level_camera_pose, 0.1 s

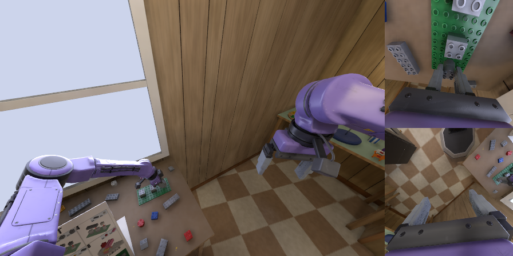R 242 309 208, 0 100 0, -99 0 13, 94. L -187 753 417, 27 95 14, -45 0 89, 30. Base. Camera 798, 0 61 79, 100 0 0
R560577302500600500401500513094 L453688354527595514455500589030 B500500500

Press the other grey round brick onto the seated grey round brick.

L453689354527595514455500589020
